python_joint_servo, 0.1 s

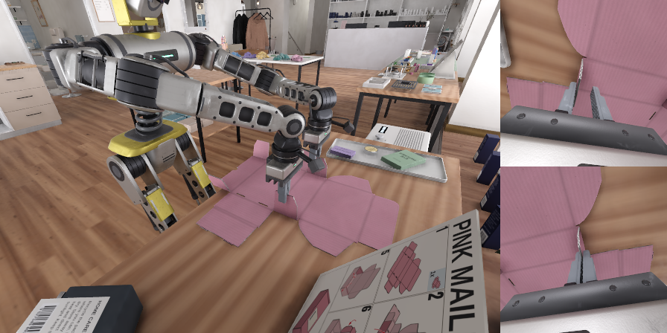R joints 89 9 -113 57 -78 70 -130, 549 -68 842, 0 0 -100, -6 -100 0, 1. L joints 65 19 -63 60 -120 92 -149, 561 154 838, 0 0 -100, -6 -100 0, 28. Torso joints 406. Base. Camera 726 -516 1231, -45 72 -52, 86 51 -3
right.servo_j([1.549, 0.158, -1.973, 0.999, -1.363, 1.219, -2.269])
right.gripper.move(0.001)
left.servo_j([1.126, 0.331, -1.098, 1.043, -2.090, 1.610, -2.601])
left.gripper.move(0.028)
torso.move(0.406)
base.move(0.000, 0.000, 0.000)

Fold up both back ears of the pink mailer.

right.servo_j([1.542, 0.158, -1.974, 0.995, -1.363, 1.213, -2.273])
right.gripper.move(0.000)
left.servo_j([1.122, 0.271, -1.118, 1.002, -2.103, 1.587, -2.574])
